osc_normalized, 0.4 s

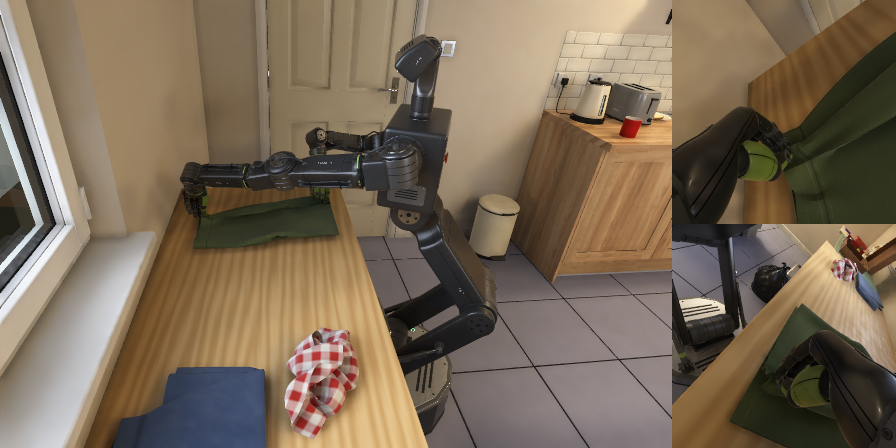R 346 -150 840, 0 0 -100, -48 87 0, 0, tips 16 49 120, 19 59 125, 3 55 124, -12 53 122, -28 54 109. L 690 133 836, 0 -1 -100, -58 82 -1, 0, tips 18 -50 121, 19 -62 126, 3 -54 124, -12 -51 122, -27 -54 109. Base. Camera -64 1239 1574, 21 -83 -51, -96 -28 5

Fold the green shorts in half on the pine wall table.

[0.007, -0.026, -0.068, 0.005, -0.009, 0.024, 1.00, 0.000, 0.000, 0.000, 0.000, 0.000, 0.000, 0.000, 0.000, 0.000, 0.000, 0.000, 0.000, 0.000, 0.000, 0.000, -0.006, -0.005, -0.007, 0.000, 0.000, 0.000, 1.00, 0.000, 0.000, 0.000, 0.000, 0.000, 0.000, 0.000, 0.000, 0.000, 0.000, 0.000, 0.000, 0.000, 0.000, 0.000, 0.000, 0.000, 0.000]
